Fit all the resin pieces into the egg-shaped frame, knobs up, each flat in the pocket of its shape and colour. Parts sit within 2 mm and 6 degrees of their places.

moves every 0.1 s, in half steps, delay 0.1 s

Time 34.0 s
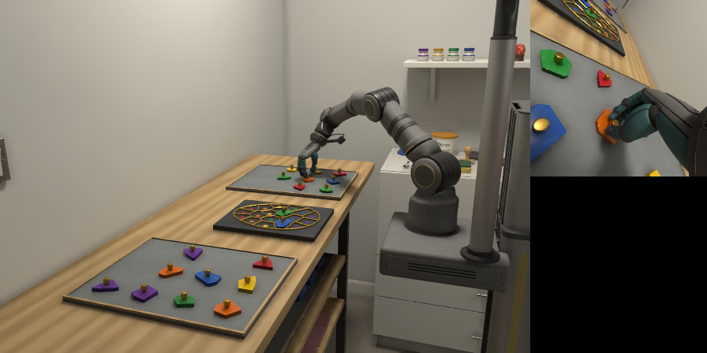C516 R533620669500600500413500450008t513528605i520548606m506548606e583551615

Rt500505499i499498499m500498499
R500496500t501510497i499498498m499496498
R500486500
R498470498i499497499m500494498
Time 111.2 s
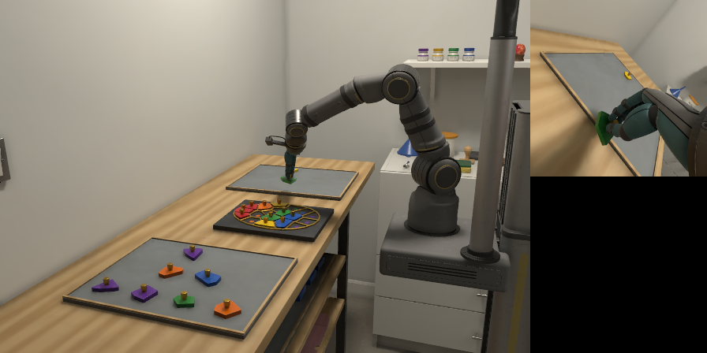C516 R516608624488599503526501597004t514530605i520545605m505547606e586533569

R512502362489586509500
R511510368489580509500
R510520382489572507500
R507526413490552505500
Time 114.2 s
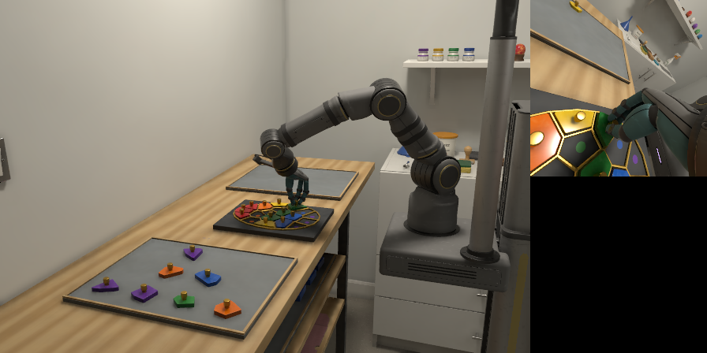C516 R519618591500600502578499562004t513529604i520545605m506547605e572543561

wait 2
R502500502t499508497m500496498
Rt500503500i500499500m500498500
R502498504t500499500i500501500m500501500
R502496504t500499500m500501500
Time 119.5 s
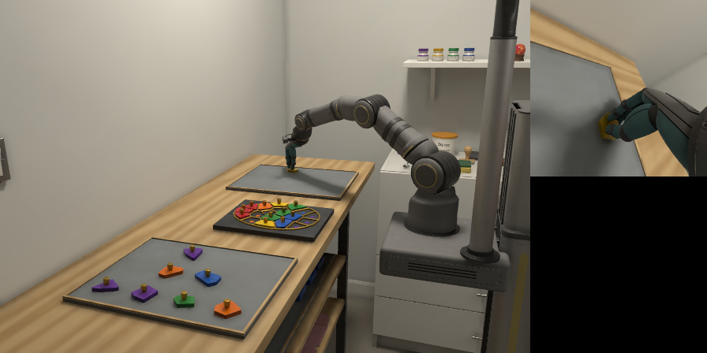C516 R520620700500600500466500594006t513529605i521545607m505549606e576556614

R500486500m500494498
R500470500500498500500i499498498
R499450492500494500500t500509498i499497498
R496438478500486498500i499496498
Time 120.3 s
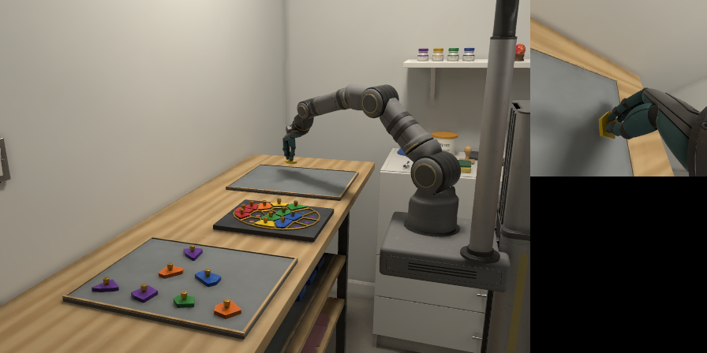C516 R518609687502600499442502581004t513531605i520546605m505549606e584546609

R475498368493418495500t500511496m500492496
R474498366492416497500t500512496m499492496
R474498366490414497500i498495498e542482500
R476498366488414497500
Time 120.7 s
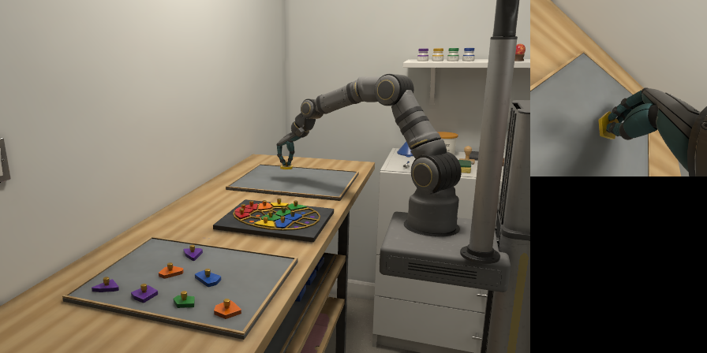C516 R514608667505600498413506548003t513531605i520546605m505548606e590540606

R474500366488416497500
R474500366488416499500
R474500366488416499500
R476500366486416499500
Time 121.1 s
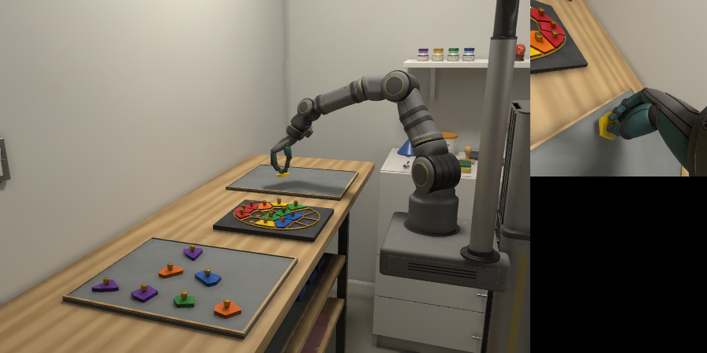C516 R510608643509600496400509498003t513531605i520546605m505548606e595539606

R476500366484416500500
R474500366484416500500
R475500368484416500500
R474500366484416500500
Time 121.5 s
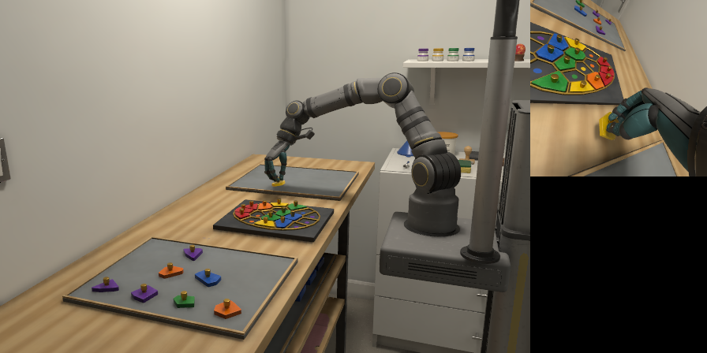C516 R506608616513599493418506443003t513531605i520546605m505548606e590542609

R477500368482416500500
R477500368482418502500
R477510376482424502500
R479518388484432502500
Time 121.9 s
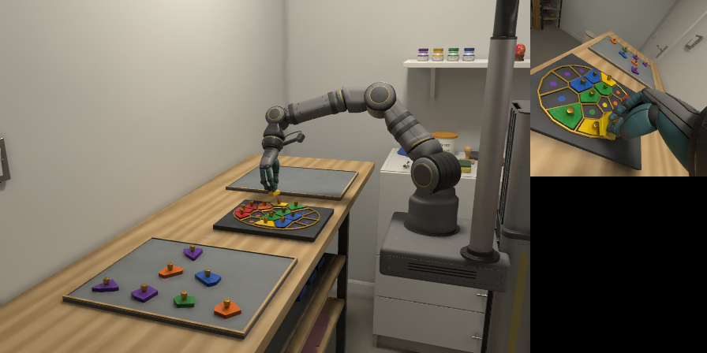C516 R502609595516598491451500413003t513531605i520546605m505548606e582548610

R486526419488450501500
R491526451492470503500
R498520478496486502500t499511496
R499512492
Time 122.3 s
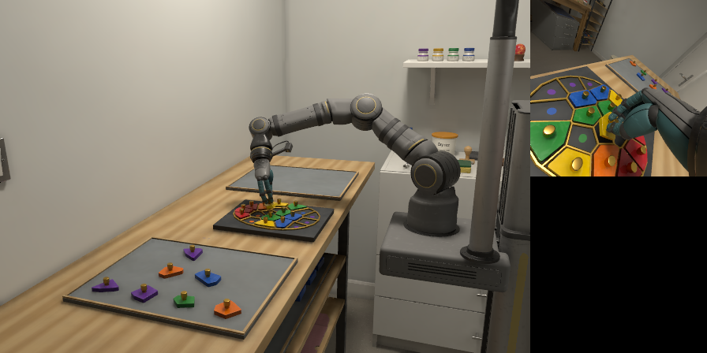C516 R500613581518598489478493403003t513531605i520546605m505548606e571556608

R500506500
hold
R500500502
hold
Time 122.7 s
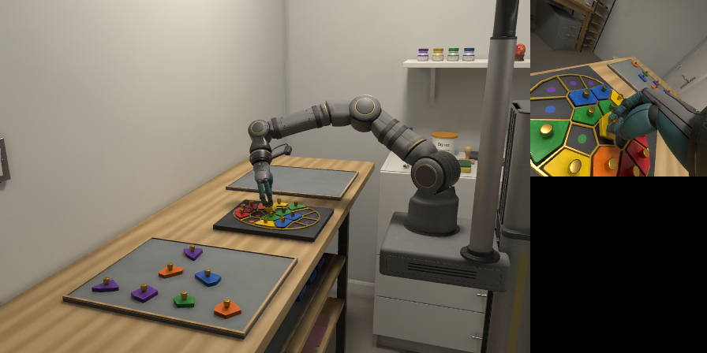C516 R500614581518598489479493402003t513531605i520546605m505548606e570557608

hold
hold
hold
R502498502
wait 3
R500500502498490504500
R502500504497480508500
R502506504497476508500
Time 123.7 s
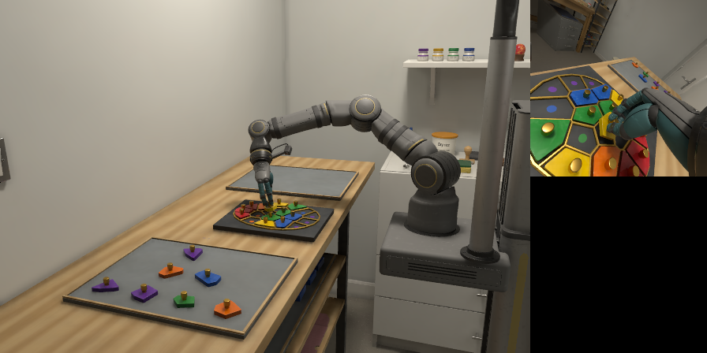C516 R500614581517598489482492402003t513531605i520546605m505548606e570557608

R502510502499482506500
R500510500
R498508500500496502500t498511496
R496506502
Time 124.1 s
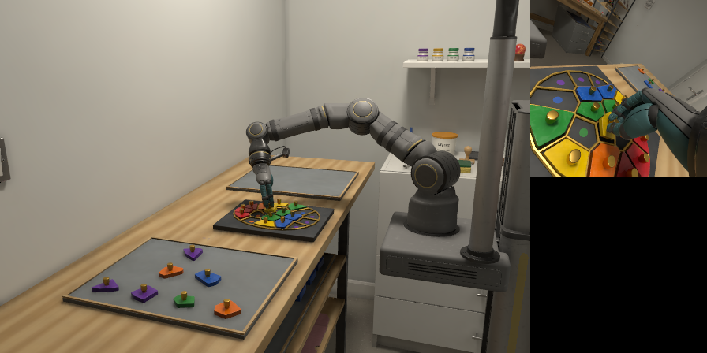C516 R500616581515598490492491401003t513531605i520546605m505548606e569559609

R494504505500500504500
R498504504505500514500
R502504502510500523500
R508506497513500527500
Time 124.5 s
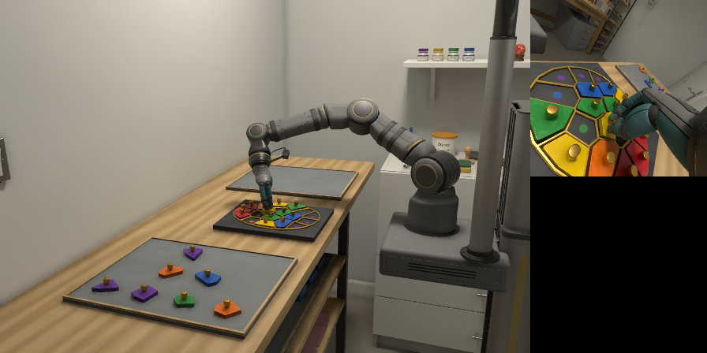C516 R499617582508599492493493400003t512531605i520546605m505548606e571557609

R510508495513500527500
R508506497
R504502500505500510500
hold
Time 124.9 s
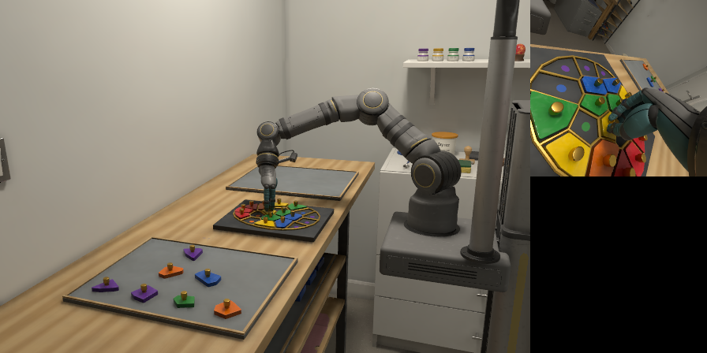C516 R500618581496600498494498400003t512531605i520546605m505548606e576552610

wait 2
Rt499506498i500498499m500496498
R500498500t501500500i500499500m500499500
Rt500499500i500501500m500501500
R500496500t500498500i500502500m500502500
R500492500t499498500i500503500m500502500
R500484500t499498500i500503500m500503500
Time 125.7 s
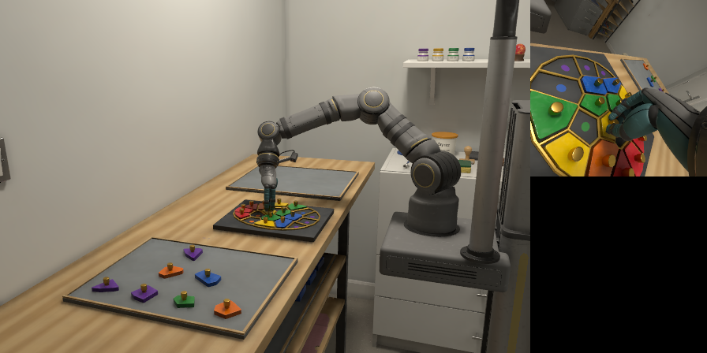C516 R500618581495600499494498400008t513529605i520548605m505550606e576552609

R500472502t500493499i500508500m500508499
R500460502t500489499i500512500m500511499
R500452502t500490500
R500450500m501505500
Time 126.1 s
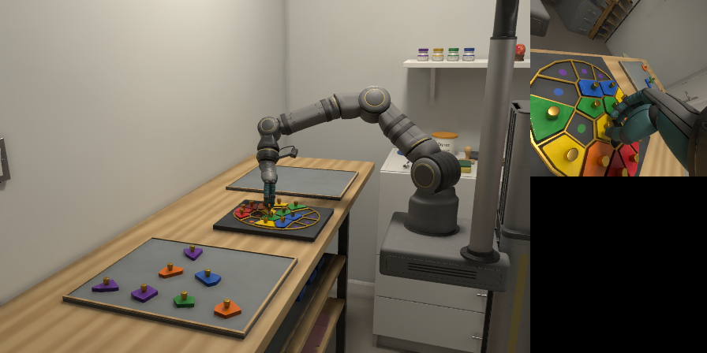C516 R500613581495600499494498400021t512523604i520556605m505557605e577550609

R500458500i500503500
R500470500
hold
hold
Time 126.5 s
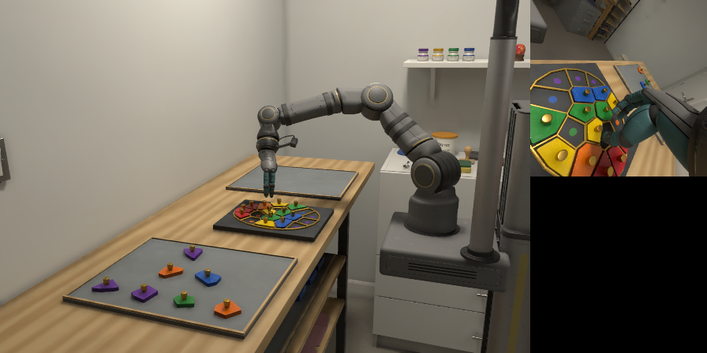C516 R500606581495600499494498400033t512516605i520562605m506562605e578548607

R500498502
hold
hold
B500502500
B500508500
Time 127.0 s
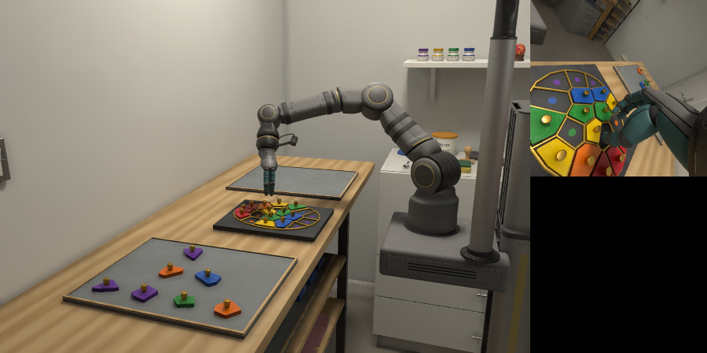C516 R500605581495600499494498400033t512516605i520562605m506562605e578548607

B500518500
B500528500
B500537500
B500545501
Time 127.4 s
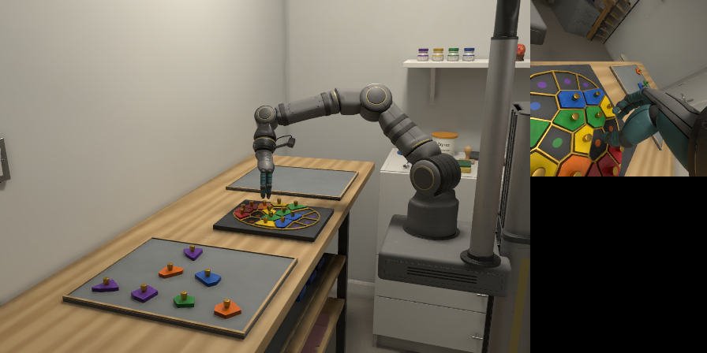C516 R497605573495600498494498400033t512516605i520562605m506562605e576548601

B499553501
B499559500
B499564500
B500569500
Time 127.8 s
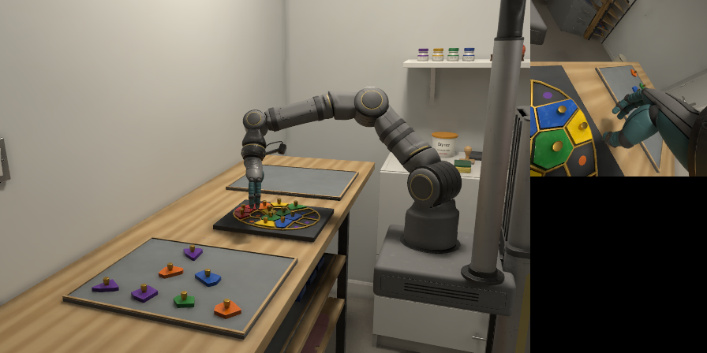C516 R489605549495600499494498400033t512516605i520562605m506562605e567548575

B500572500
B500573500
B499573501
B499572501
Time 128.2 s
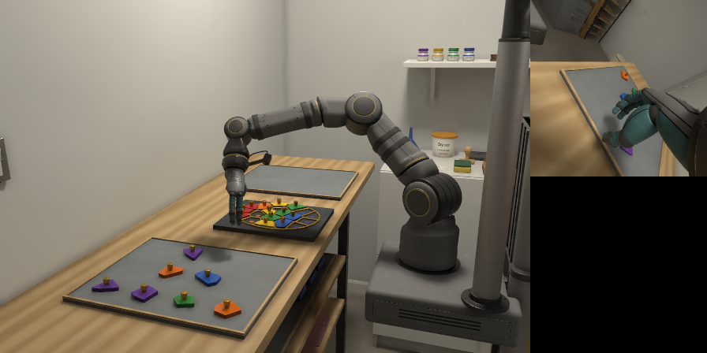C516 R478605520495600499494498400033t512516605i520562605m506562605e556548547

B499569500
B500565500
B500560500
B500554501
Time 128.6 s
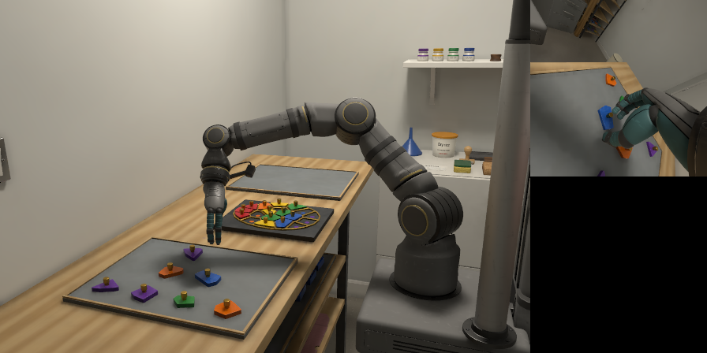C516 R470605497495600499494498400033t512516605i520562605m506562605e549548527

B499546500
B499538500
R502498504 B500529500
B500520500
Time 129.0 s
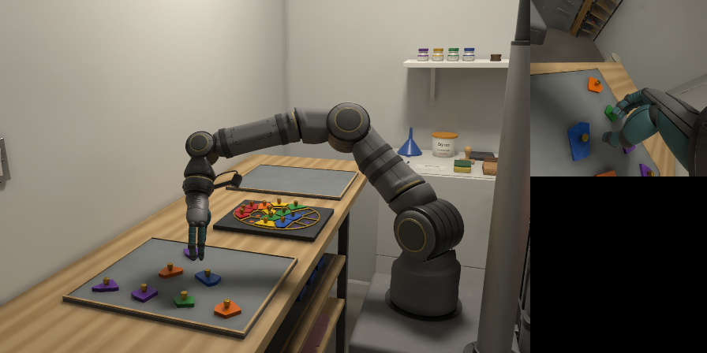C516 R464605480495600499494498400033t512516605i520562605m506562605e543548508

B500510500
hold
hold
hold
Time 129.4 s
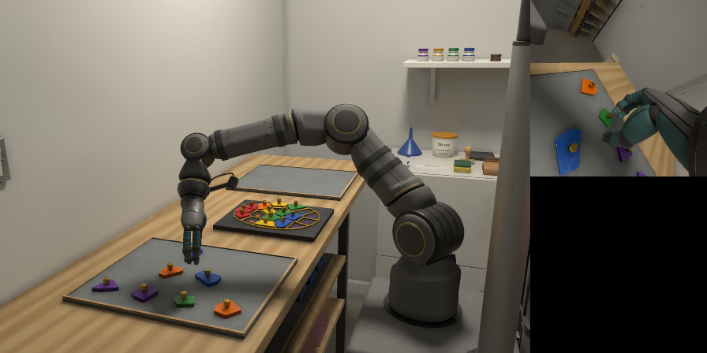C516 R463605477495600499494498400033t512516605i520562605m506562605e541548503

hold
R505500493500496500500
R515500484500490500500
R532500463502478498500
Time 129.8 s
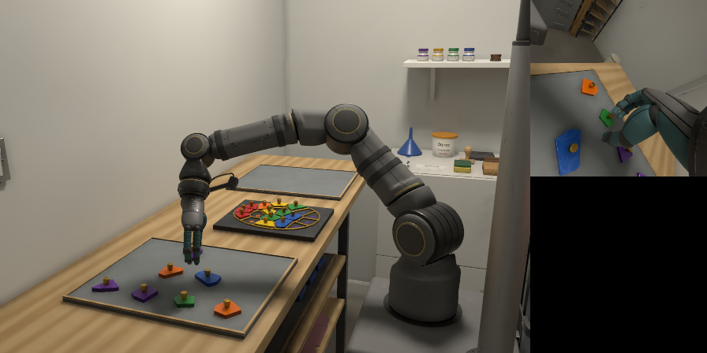C516 R463605476495600499495498400033t512516605i520562605m506562605e541548503

R552502438504466496500
R566518419503454494500
R572536412501450494500
R561548427502458496500
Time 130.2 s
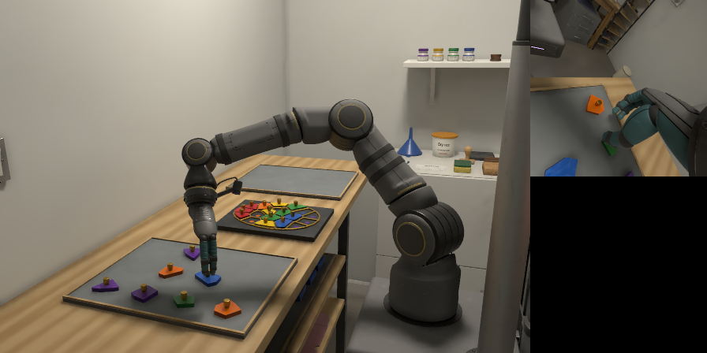C516 R474608463498600500521500402033t512516605i520562605m506562605e542545500

R545546449502470496500
R525534471500482498500
R511520487
hold
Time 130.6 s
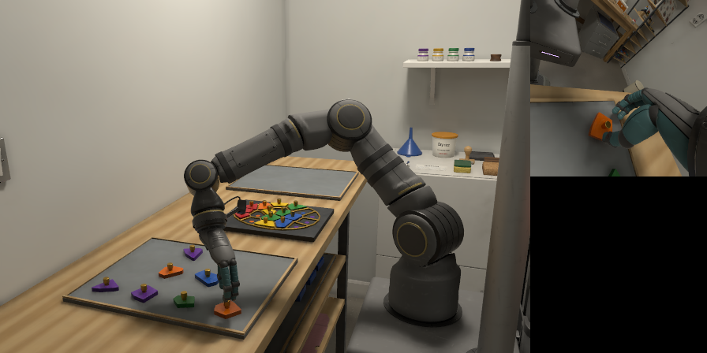C516 R480615456500600500534500406033t512516605i520562605m506562605e541546499

hold
hold
R500508502t501504500i500497500m500497500
R500516500t501507500i500495500m500495500
R500522500m500495500
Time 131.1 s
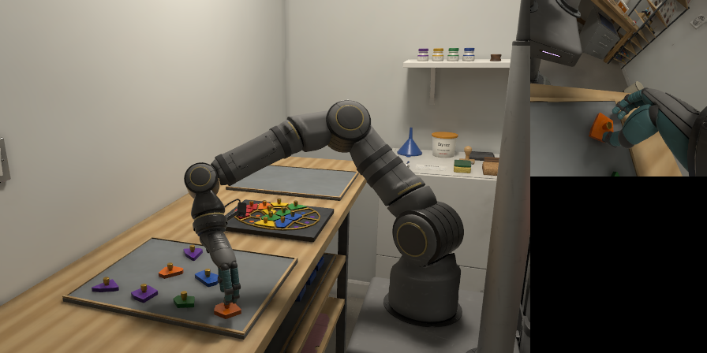C516 R480616456500600500535500406032t512517605i520562605m506562605e540546499

R500518498t500505500i500495500m500495500
R500514500t500504500i500495500m500495500
R500508500t500504500i500495500m500495500
R500504502t500505500i500495500m500495500
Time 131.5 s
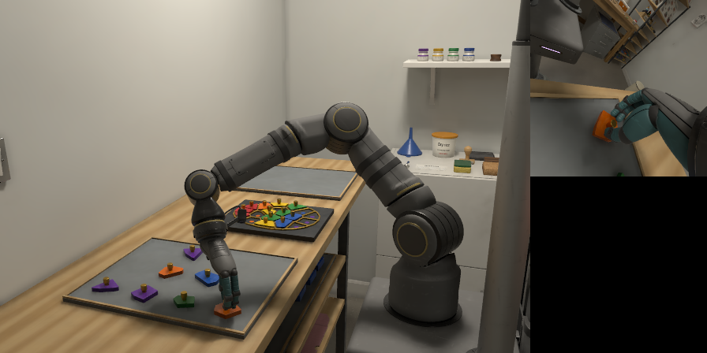C516 R480619456500600500535500406017t513525605i520555605m506554605e539547500

Rt500505500i500495500m500495500
Rt500505500i500495500m500495500
Rt500505500i500495500m500495500
Rt500500499i500494500m500499500
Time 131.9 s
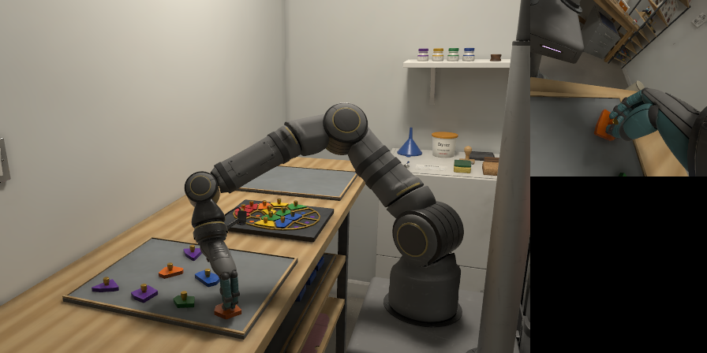C516 R480620456500600500535500406008t513529605i520549605m506549606e539547500

Rt500503499i499499500m500498499
Rt500508498i499498499m499496498
R500496500t501513496i499497498m499495497
R500484500t501510497i499497498m500496498
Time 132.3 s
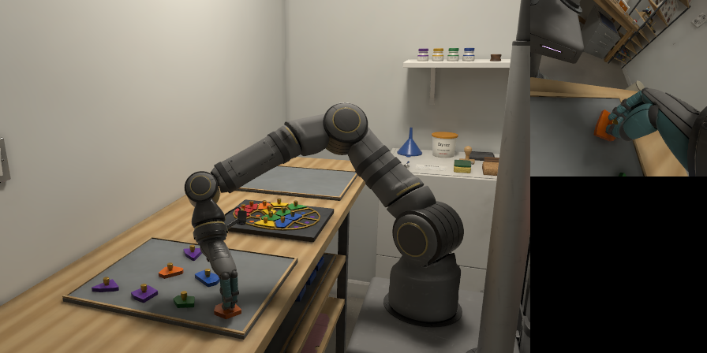C516 R480620456500600500535500406006t513529605i520547606m506548606e539547500

R500470502500502500500
R501452508500506500500m500495498
R502440520500514498500t500508498i499496499
R503448546502534498500
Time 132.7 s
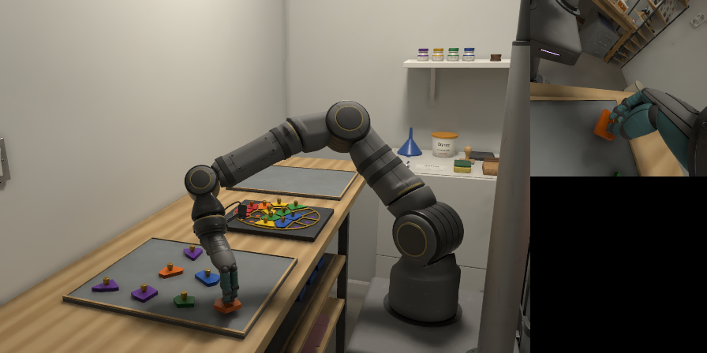C516 R480614456500600500532500405005t513531605i520548605m506549606e542545499

R505468572502554496500
R506486596502572496500
R507496608501580494500t500509497
R507498614503586494500t500510496i499495498m499494497
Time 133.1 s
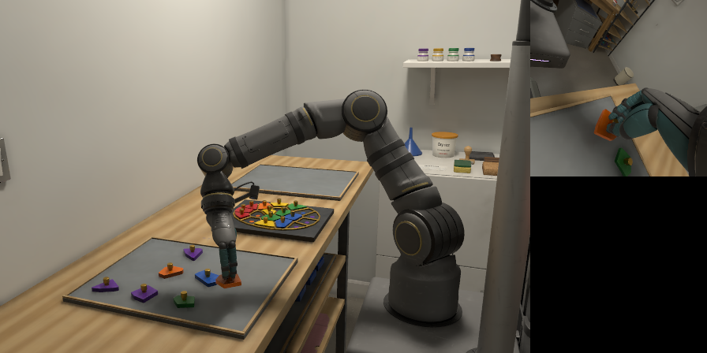C516 R481608469502600500499500400005t513531605i520548605m506548606e553538499

R507500614503586494500t501511496
R507500614506586495500
R507500614506586495500t500509497m500495498
R507500614508586495500t500507498i499496499
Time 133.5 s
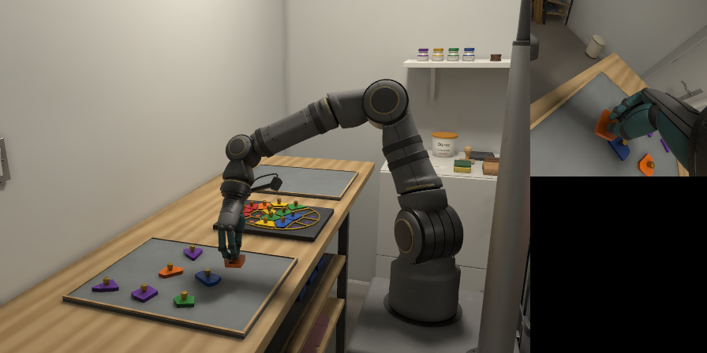C516 R482608486506600500454503411004t513531604i520548605m505548605e561535497

R507498614507586493500
R506500614508586495500t500508497
R506500614510586495500t500510497
R507500614510586495500t500511496i499495498
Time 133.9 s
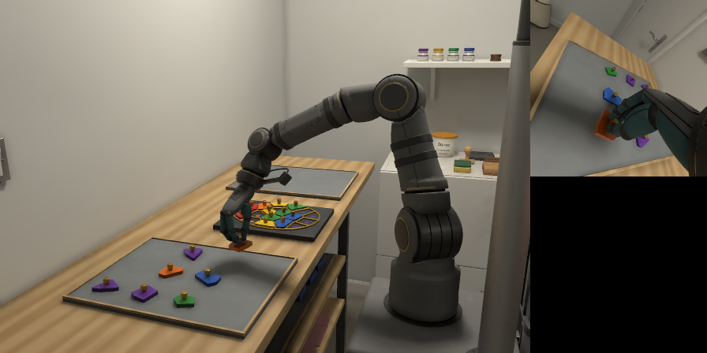C516 R484608507509600500416508447005t513530605i520548606m505548605e565531492

R507498614512586495500m500494498
R506498614512586495500
R506498614514586495500m500494497
R505500612514586495500
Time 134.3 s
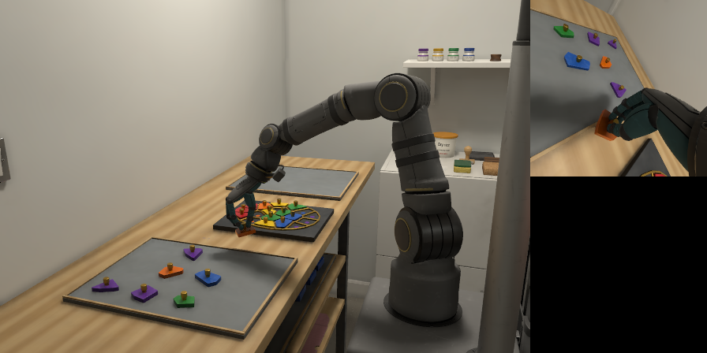C516 R485608530513599500401513505004t512531604i520547605m505548606e565531490

R505500612516586494500
R505500612518586494500
R503500612518584494500
R503508606518580494500
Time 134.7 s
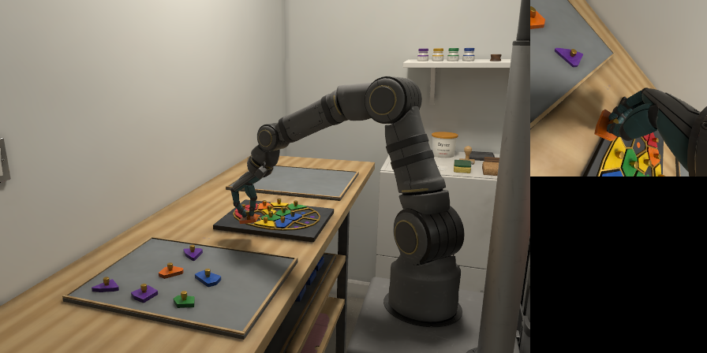C516 R487608547516599500414514550004t512531604i520547605m505548605e561532491

R504518596516572494500
R503524570514552497500
R502524544510532497500
R500518518
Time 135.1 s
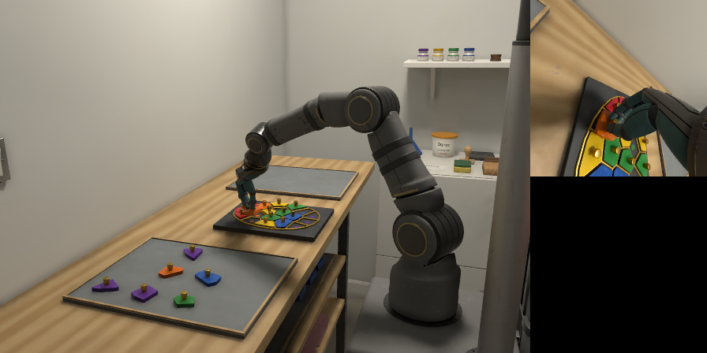C516 R487611564519598500445511583004t512531604i520547605m505548605e552537495

R499512506
hold
R500502500500500500500
hold
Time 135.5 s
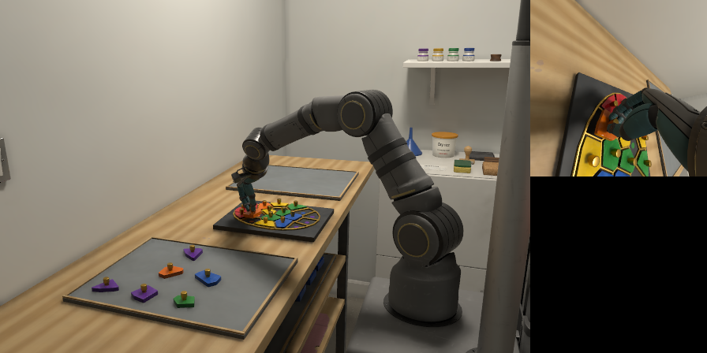C516 R487613567520598501450509586004t512531604i520547605m505548605e549539496

hold
R498502498
R496506498498498500500
R496510496
R498512498
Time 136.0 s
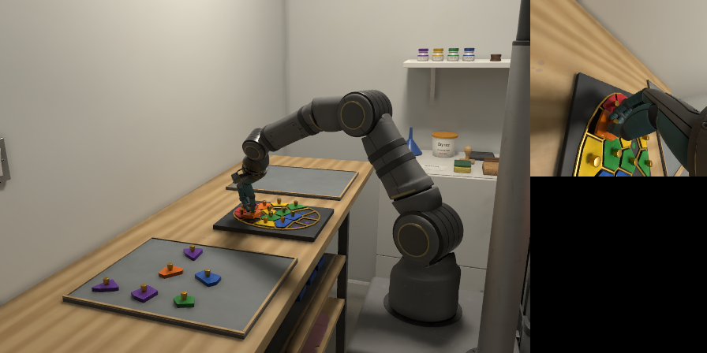C516 R487614566520598501450509586004t512531604i520547605m505548605e549539496

R498512498
R498510500
R494506501
R494504501500500504500
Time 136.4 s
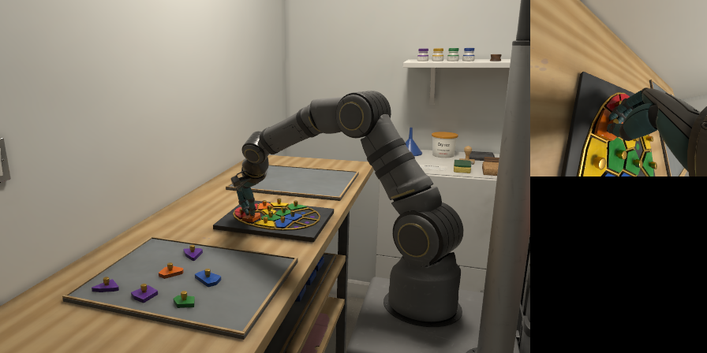C516 R487616566520598500450510586004t512531604i520547605m505548605e548539497

R496504500499500514500
R502506500500500524500
R508508499501500530500
R510510499501500530500
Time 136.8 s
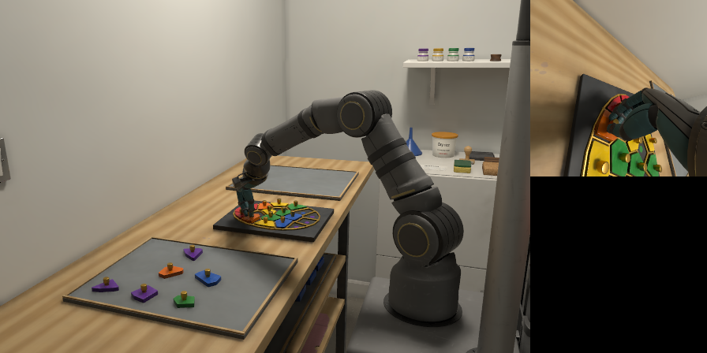C516 R486617566510599500449505586004t512530604i520547605m505548605e551538496

hold
R502504500501500510500
R500502500500500502500
hold
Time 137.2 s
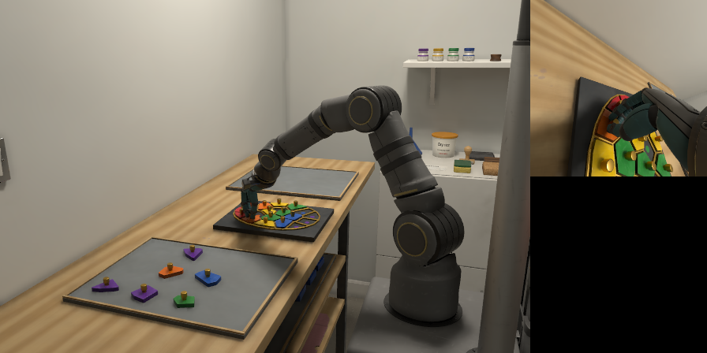C516 R487618566499600501449499586004t512531604i520547605m505548605e553536495

hold
R500500500t501508498i500496499m500496499
Rt500503499i500499499m500498499
R498498500t500499500i500501500m500501500
R498496500t500499500i499501500
R498492500t500498500i499502500m500502500
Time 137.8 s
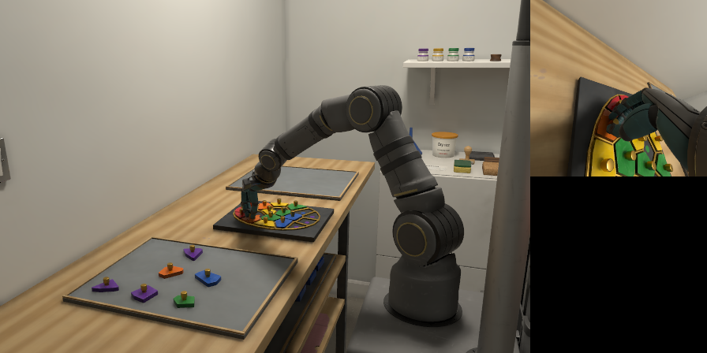C516 R487618566499600501449499586007t512529605i520548605m505549605e553536495

R500486500t500498500i500502500m500503500
R500476498t500494500i500506500m500506500
R499468492t500490500i500511500m500510500
R491470471500498500500t500490500i500511500m500510500
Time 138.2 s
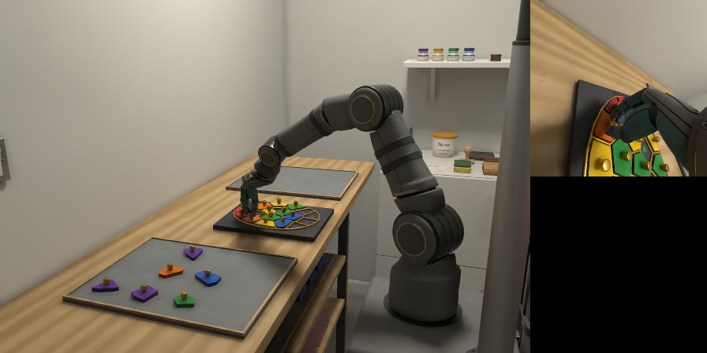C516 R487615566499600501449499586015t512525605i520553605m505554605e554536495

R482480442
R472490404500496500500
R465496375498494498500
R462498359498494498500
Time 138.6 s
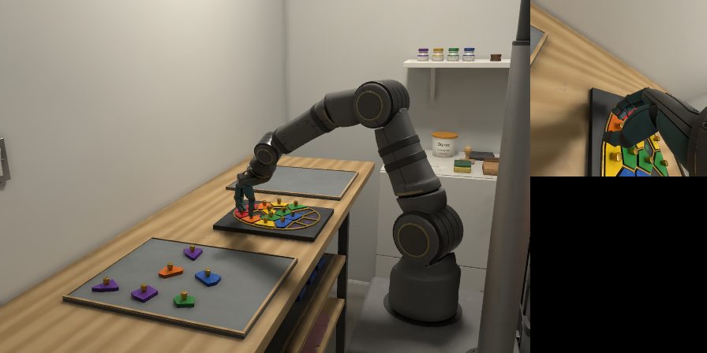C516 R483611551499600501447499585032t512517605i520562605m505562605e556532486

R459500353498494498500
R459500353500494500500
R457500352500492500500
R457500352
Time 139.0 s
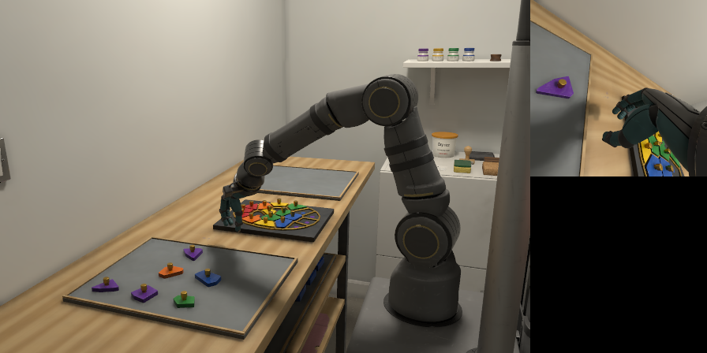C516 R476611525499600501443499582033t512517605i520562605m505562605e558530478

R457500354498494498500
R459502353498494498500
R459500353498492498500e482504486
R459500351500492500500
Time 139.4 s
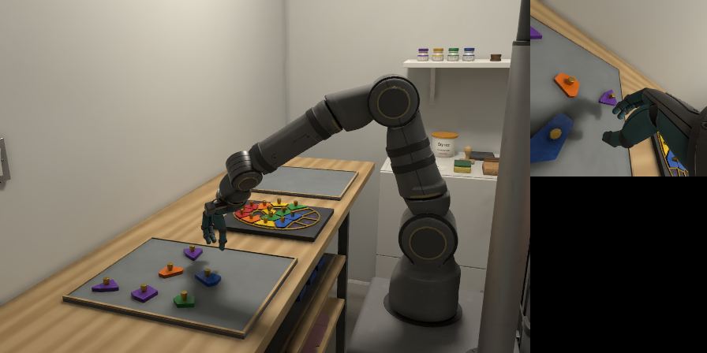C516 R469612502500600501441499581033t512517605i520562605m505562605e557529474

R457500354498494500500
R459508357498494500500
R463514369498494500500
R472518398
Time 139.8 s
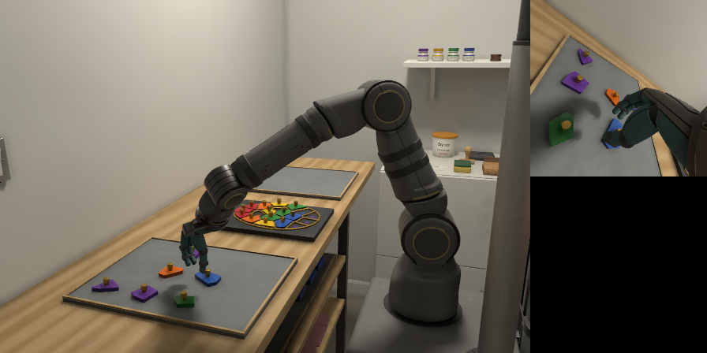C516 R461613473500600500437500578033t512517605i520562605m505562605e549532470

R481518432500496500500
R490514465
hold
R498502500
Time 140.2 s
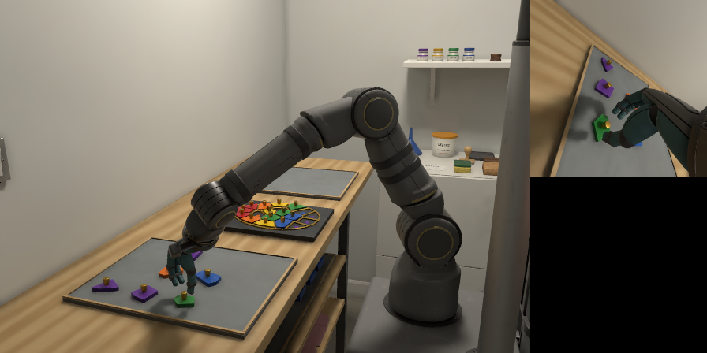C516 R459615463500600500436500577033t512517605i520562605m505562605e545534468

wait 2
R500500502
Rt500504500i500498500m500497500
R500508502t500506500i500495500m500495500
R498516502t500506500m500495500
